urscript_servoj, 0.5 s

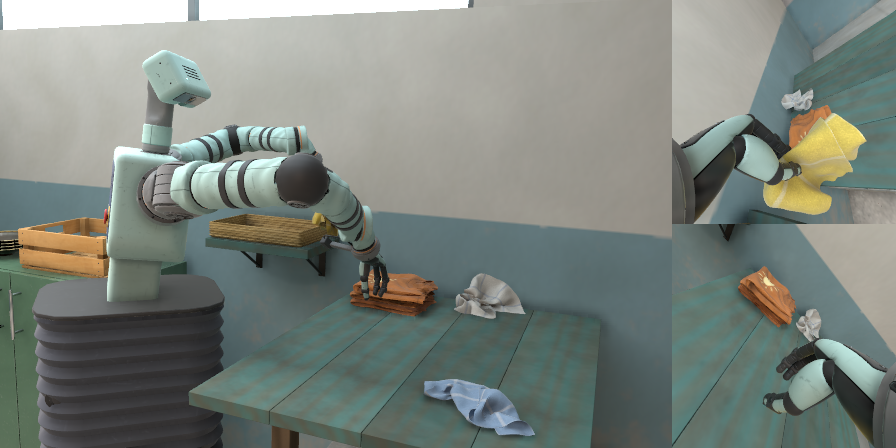R joints 87 79 -94 115 78 -39 45, 499 -219 934, 0 0 -100, 83 55 0, 31, tips 13 18 105, 18 61 105, 3 61 106. L joints 99 65 -73 114 97 -87 91, 516 130 1092, 0 -1 -100, -99 16 0, 1, tips 13 -26 105, 18 -39 104, 4 -39 105. Torso joints 250. Base. Camera -67 -1502 1324, 34 93 -16, 94 -34 3
servoj([1.5125, 1.3736, -1.6336, 2.0082, 1.3681, -0.6749, 0.7856]) # right
rq_move(158) # right
set_thumb([0.013, 0.018, 0.105]) # right
set_index([0.018, 0.061, 0.105]) # right
set_middle([0.003, 0.061, 0.106]) # right
servoj([1.7245, 1.1427, -1.2701, 1.9885, 1.6965, -1.5181, 1.5959]) # left
rq_move(253) # left
set_thumb([0.013, -0.026, 0.105]) # left
set_index([0.018, -0.039, 0.104]) # left
set_middle([0.004, -0.039, 0.105]) # left
set_torso([0.250])
set_base([0.000, 0.000, 0.0000])

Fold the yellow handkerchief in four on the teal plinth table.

servoj([1.5125, 1.3703, -1.6343, 2.0032, 1.3714, -0.6740, 0.7820]) # right
rq_move(159) # right
set_thumb([0.013, 0.017, 0.104]) # right
servoj([1.7226, 1.1415, -1.2697, 1.9837, 1.6963, -1.5158, 1.5910]) # left
rq_move(255) # left
set_thumb([0.014, -0.037, 0.102]) # left
set_index([0.017, -0.034, 0.103]) # left
set_middle([0.003, -0.036, 0.104]) # left
set_base([0.005, 0.005, -0.0402])
